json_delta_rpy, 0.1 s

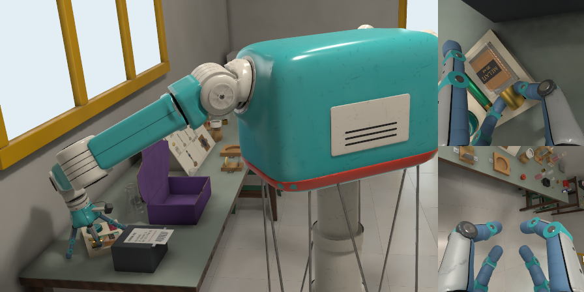R 526 -299 349, 74 15 -66, 32 -94 14, 36, tips 0 -24 123, 25 0 123, 0 25 123, -25 0 123. L 344 561 30, 4 -24 -97, -99 -12 -1, 16, tips 0 14 122, 81 0 120, 0 -16 122, -85 0 117. Base. Camera -939 599 685, 90 -30 -31, -34 -94 -8

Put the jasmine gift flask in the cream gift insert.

{"left": {"grip": 0.02, "thumb": {"thumb_x": 0.0, "thumb_y": 5.2, "thumb_z": 2.1}, "index": {"index_x": 0.0, "index_y": 0.0, "index_z": 1.0}, "middle": {"middle_x": 0.0, "middle_y": -9.0, "middle_z": 3.0}}}
